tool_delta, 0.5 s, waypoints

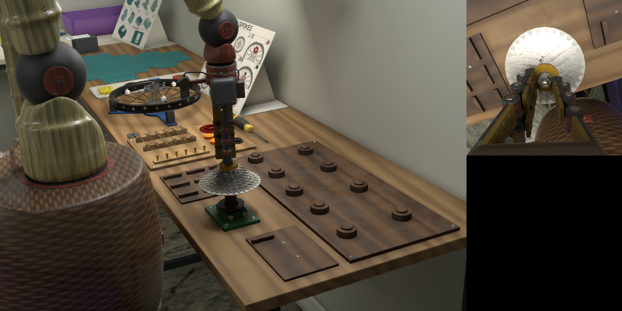R -46 526 1297, 0 100 0, 11 0 -99, 22. Camera 1487, -2 38 92, 100 6 0

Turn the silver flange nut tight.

R503503500500500375500
